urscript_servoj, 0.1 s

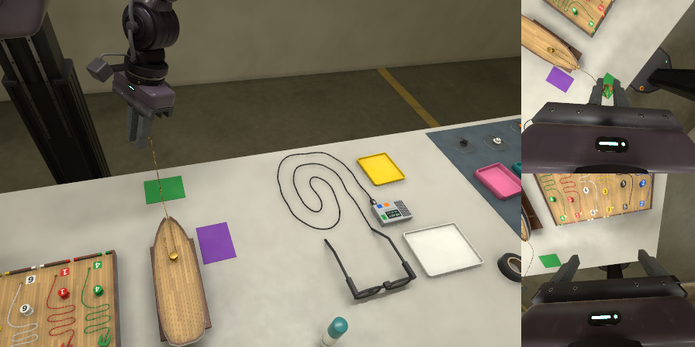R joints 141 -7 -138 102 -28 40 -161, 443 25 235, 0 0 -100, 0 -100 0, 110. L joints 65 95 -65 136 -71 6 77, 354 289 198, 18 -25 -95, -82 -57 0, 17. Torso joints 813. Camera 856 360 650, -63 23 -74, 23 97 10
servoj([2.4523, -0.1183, -2.4061, 1.7752, -0.4892, 0.6966, -2.8096]) # right
rq_move(0) # right
servoj([1.1386, 1.6544, -1.1307, 2.3656, -1.2452, 0.1010, 1.3444]) # left
rq_move(215) # left
set_torso([0.813])

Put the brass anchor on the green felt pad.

servoj([2.4514, -0.1191, -2.4067, 1.7736, -0.4892, 0.6972, -2.8101]) # right
servoj([1.0356, 1.6888, -1.2271, 2.3455, -1.0993, 0.0234, 1.1967]) # left
rq_move(255) # left
